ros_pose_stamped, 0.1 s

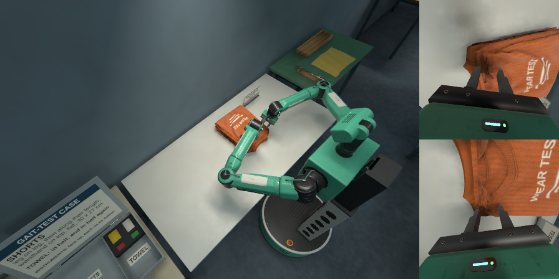R 567 -96 929, 21 7 -98, 95 21 21, 42. L 564 83 932, 22 -7 -97, 93 -30 23, 39. Base. Camera 43 845 2240, 44 -35 -82, -67 -74 -4
right_pose: {position: {x: 0.5669, y: -0.0963, z: 0.9293}, orientation: {x: 0.624, y: 0.774, z: 0.090, w: 0.060}}
right_gripper: {position: 0.0423}
left_pose: {position: {x: 0.5635, y: 0.0826, z: 0.9323}, orientation: {x: 0.802, y: 0.586, z: 0.070, w: 0.092}}
left_gripper: {position: 0.0387}
base: {forward: 0.0000, left: 0.0000, turn_left: 0.000}

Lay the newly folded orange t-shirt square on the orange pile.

right_pose: {position: {x: 0.5678, y: -0.0922, z: 0.9202}, orientation: {x: 0.624, y: 0.774, z: 0.091, w: 0.060}}
right_gripper: {position: 0.0437}
left_pose: {position: {x: 0.5637, y: 0.0797, z: 0.9230}, orientation: {x: 0.802, y: 0.586, z: 0.070, w: 0.092}}
base: {forward: 0.0000, left: -0.0001, turn_left: 0.000}
